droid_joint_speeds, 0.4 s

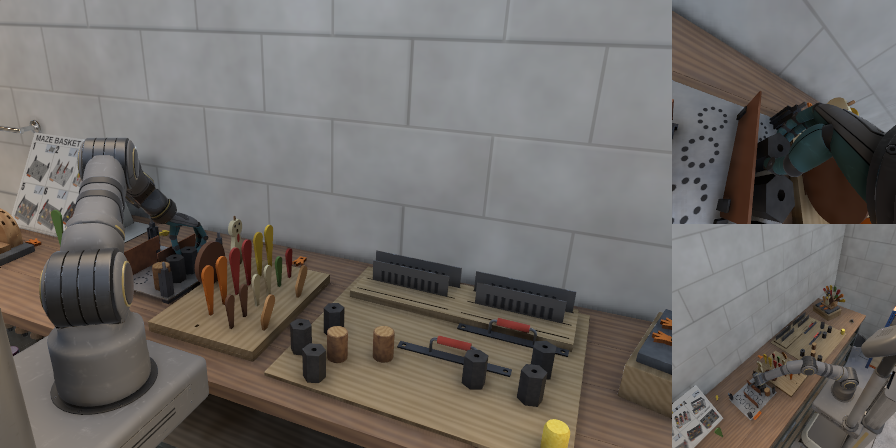R joints -35 58 3 64 -48 53 97, 578 268 76, 2 1 -100, 85 -53 1, 34, tips 12 15 105, 18 61 106, 3 62 105. Torso joints 584. Base. Camera -412 -593 657, 84 38 -38, 42 -91 1

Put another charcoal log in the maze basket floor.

[0.00, 0.00, 0.00, 0.00, 0.00, 0.00, 0.00, 0.47, -0.001, -0.028, 0.002, 0.000, 0.021, 0.002, 0.000, 0.019, 0.002, 0.000, 0.000, 0.000, 0.000]
